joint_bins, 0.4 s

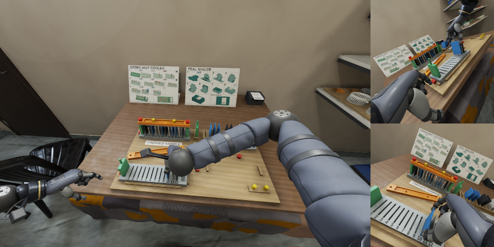R joints 81 25 -102 123 35 -86 126, 457 2 932, 7 28 -96, 97 -26 0, 35, tips 16 12 124, 15 78 125, 7 45 63, -10 43 56, -22 42 51. L joints 3 78 -28 101 137 -39 -66, 436 315 882, 2 -43 -90, -69 65 -32, 47, tips 15 -4 124, 15 -88 126, 6 -43 74, -10 -40 66, -22 -39 59. Torso joints 717. Base. Head -10 41. Camera 133 -15 1436, 74 -13 -66, -18 -98 0

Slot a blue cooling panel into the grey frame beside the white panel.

125 129 125 126 123 133 126 51 128 128 128 128 128 128 128 128 128 128 128 128 128 128 128 128 128 128 128 128 128 128 124 128 128 128 128 128 128 128 128 128 128 128 128 128 128 128 128 128 128 128 128 128
